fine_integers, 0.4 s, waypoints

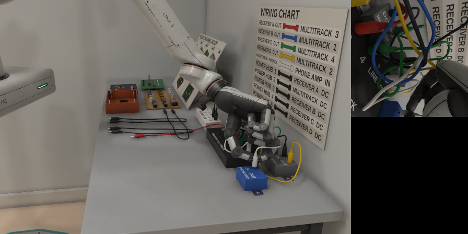R 798 27 53, 15 -69 -70, 98 20 2, 0, tips 23 54 155, 26 79 158, 9 63 90, -15 61 80, -31 59 72. Base. Camera 759 -702 422, -20 92 -34, 98 21 0
79847,2656,5305,15583,18814,-6263,0,2260,5428,15504,2569,7912,15810,893,6349,8990,-1477,6102,7969,-3149,5916,7247,0,0,0

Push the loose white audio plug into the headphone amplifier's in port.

79311,2699,3741,15562,18890,-6330,0,2893,8351,13673,3282,4799,13607,891,6457,8938,-1509,6146,7939,-3087,5909,7244,-14,12,1
